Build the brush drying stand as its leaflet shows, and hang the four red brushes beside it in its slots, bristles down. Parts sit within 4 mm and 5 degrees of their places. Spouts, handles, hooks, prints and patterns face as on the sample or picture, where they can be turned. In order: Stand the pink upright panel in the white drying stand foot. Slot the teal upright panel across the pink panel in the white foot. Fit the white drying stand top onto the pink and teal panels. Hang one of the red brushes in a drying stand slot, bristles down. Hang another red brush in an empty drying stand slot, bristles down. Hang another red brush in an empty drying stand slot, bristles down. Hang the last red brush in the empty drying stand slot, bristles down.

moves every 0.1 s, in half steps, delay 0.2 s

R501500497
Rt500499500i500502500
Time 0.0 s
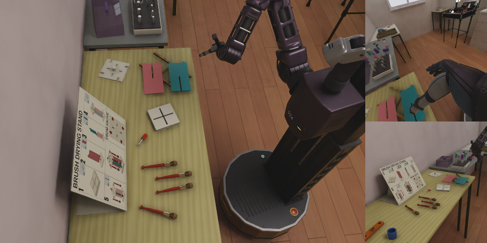C558 R539749495434567534561521577081t513490603i518589604m503590605r489590602l476588586e585670493

Rt500493497i500508496m500505498r500502499
Rt499487493i500511494m500512494r500508496l500504497
Rt500483489i500517489m500516490r500512493l499509493
Rt499486489i500516488m500515488r500518488l498515486
Rm500510491r500513490l498513488
Rt499496496i500507493r500508493
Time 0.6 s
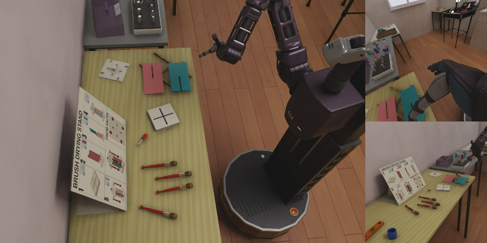C558 R539749495434567534561521577081t512477597i518598600m503600600r489597599l477590584e585670493

Rt500498498i500503496r500503497
Rt501500499i500499500m500499501r500499500
R501498502499504503500t501507506i500487510m500488509r500488509l501495505
R499496509496510506500t501511509i500489509e511494501
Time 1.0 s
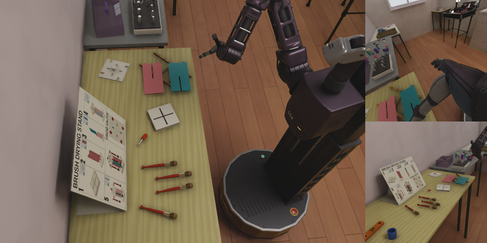C558 R539749495434567534561521577081t511469589i518610590m503610591r489610588l475602574e585670493

R497494518489516510500t501511508i500489508m500489508r500490507l501495505e520488496
R497490524484522516500t500507505m500495503l500497503e527490506
R499490528483528518500t500502502i500497501m500501500
R497492530483530518500t500501500i500494502m500497501r500499501l500499501
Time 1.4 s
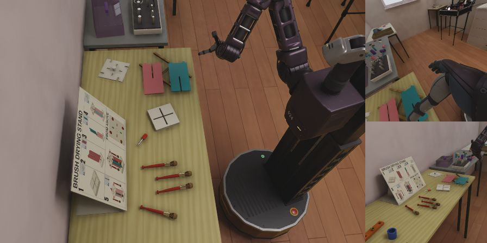C558 R538749498433565536566528570081t513479598i518598600m503598601r489598597l476596580e589668493

R497494528482530516500t500495497i500500499m500499501
R497496528482530516500t500501500i500501500m500499501
R498496526482530516500t500510503i500497501m500498500
R498496526483528518500t500522507i500490504m500494501
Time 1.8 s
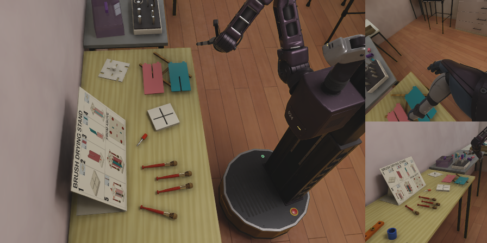C558 R538747504433562542573544552081t513480599i518593601m503596601r489597598l476594581e592670497

R498498526483530518500t500501501i500501500m500499500
R498502526482530516500t500493498i500506498m500503500
R497504524482530515500i500507497
R497504522484530514500
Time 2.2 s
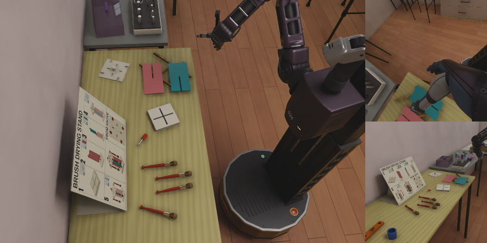C558 R537747511436559549575560526081t513490603i518591602m503593602r489597598l476594581e597673504

R499504522484530514500
R499506522482532515500
R499508522482532515500
R498510520484532514500
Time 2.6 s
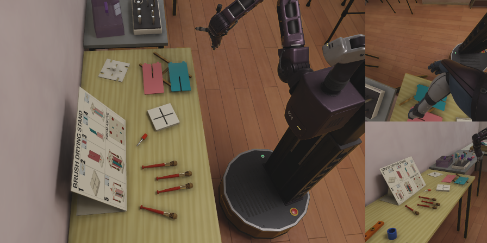C558 R537748516441560555572570501081t513483600i518596600m503597602r489597598l476594581e600676508

R497510518484530514500
R495512516482530515500
R495514516481532513500
R497516516483532512500
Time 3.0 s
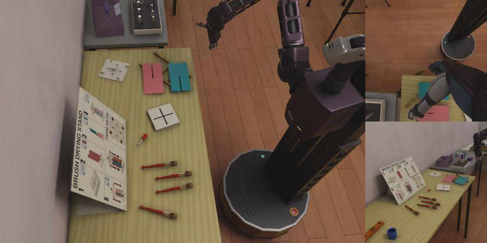C558 R536750521448561560561575476081t513483600i518596600m503597602r489597598l476594581e602680512

R496516514483532512500
R496518512482532510500
R496520512480532511500
R495520510480532511500
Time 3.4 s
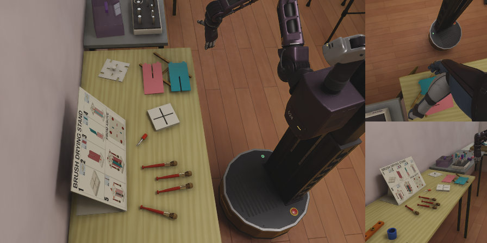C558 R536754525457565562546575453081t513483600i518596600m503597602r489597598l476594581e602684515

R494522508482532508500
R492524507482532508500
R491526505482532508500
R491526503482532508500
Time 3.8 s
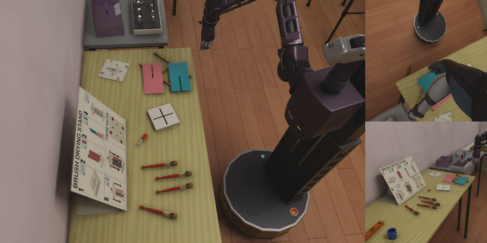C558 R535759527467571562528570434081t513483600i518596600m503597602r489597598l476594581e601688518

R490528501481532506500
R489528499481534506500
R487530498481534506500
R486530496481532506500
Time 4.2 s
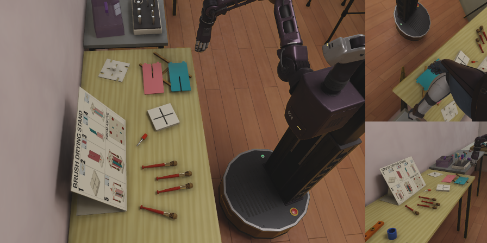C558 R533765528478578558506560421081t513483600i518596600m503597602r489597598l476594581e600693520

R485532494482532504500
R483532493482534504500
R480534490480534504500
R479534488480532504500
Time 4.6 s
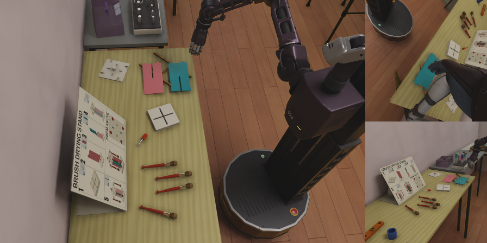C558 R530772527488585551484549414081t513483600i518596600m503597602r489597598l476594581e597698522

R477536487482532504500
R474534485482532502500
R473534482482534502500
R470536478482534502500
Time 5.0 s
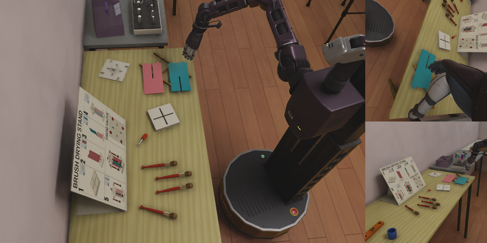C558 R526780525497591540462536415081t513483600i518596600m503597602r489597598l476594581e593705524

R467536477482534502500
R462534475484534501500
R458534474484534501500
R455532473484534503500
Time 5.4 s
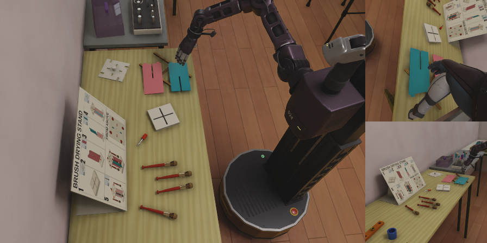C558 R519787521505596527441524423081t513483600i518596600m503597602r489597598l476594581e588713524

R450532470484536503500
R443528468486536503500
R439524468487536504500
R435520469490536508500
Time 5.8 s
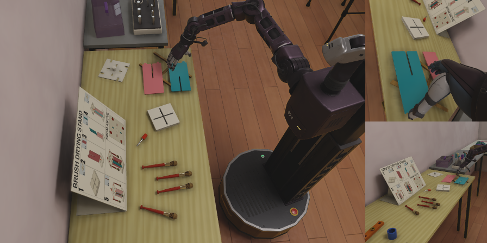C558 R509794515509599514423516439081t513483600i518596600m503597602r489597598l476594581e583726524

R436514471491532511500
R446508476494526515500
R465502484497516511500
R487498492500506506500
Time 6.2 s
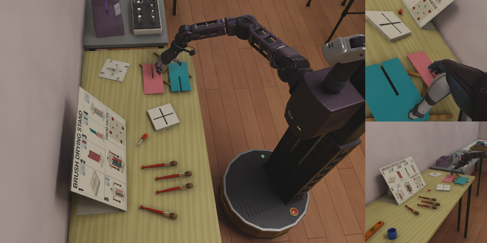C558 R497798509507600504410508456081t513483600i518596600m503597602r489597598l476594581e579741521

hold
hold
hold
hold
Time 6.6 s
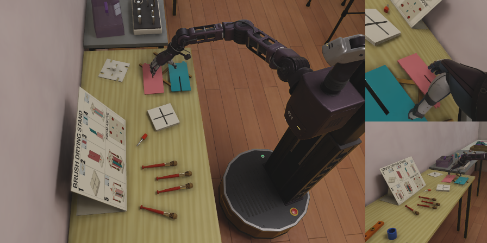C558 R492799507502600503407503463081t513483600i518596600m503597602r489597598l476594581e578744519

hold
R503500497
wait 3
B504502497
B513506490
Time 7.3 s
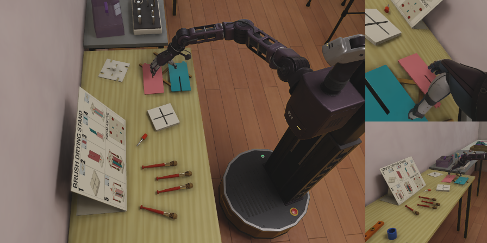C558 R493799507502600503407503463081t513483600i518596600m503597602r489597598l476594581e578744520

B525512481
B537518472
B548522465
B555525459
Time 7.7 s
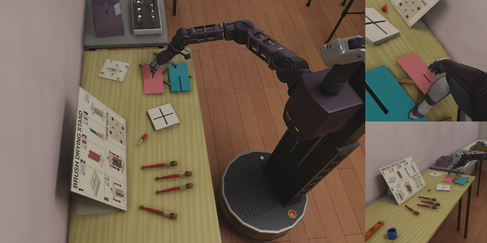C558 R491799508502600503406503466081t513483600i518596600m503597602r489597598l476594581e576744515

B557526457
B556526457
R502498499 B553524461
B547521465
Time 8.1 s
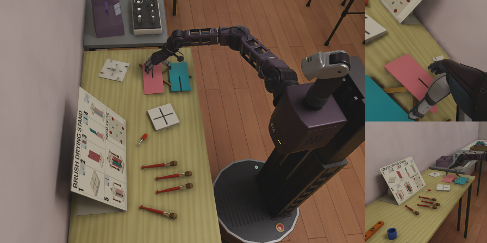C558 R485799507502600503403503476081t513483600i518596600m503597602r489597598l476594581e571744508

B537517472
B524512481
B511506491
hold
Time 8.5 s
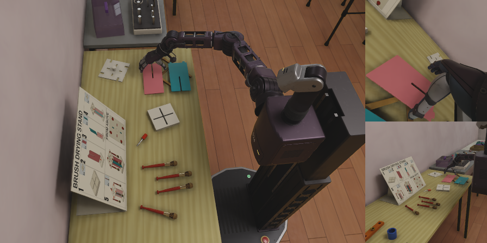C558 R478799508503600503401503487081t513483600i518596600m503597602r489597598l476594581e564744499

hold
hold
hold
hold
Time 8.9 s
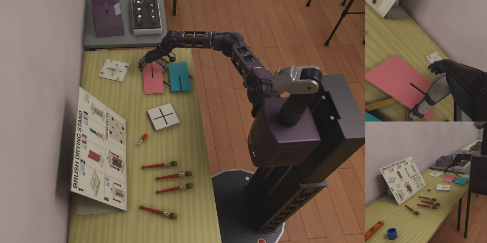C558 R479799509503600502401503488081t513483600i518596600m503597602r489597598l476594581e564744499

hold
hold
R502508499
R500520500
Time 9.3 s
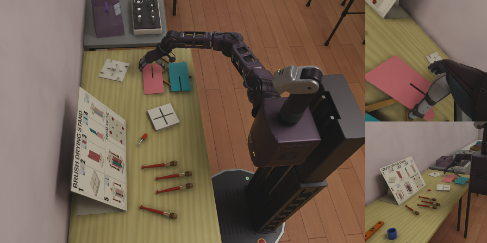C558 R478799509503600503401503488081t513483600i518596600m503597602r489597598l476594581e564744499

R498532501
R498538501501500502500
R499536498
R502528499
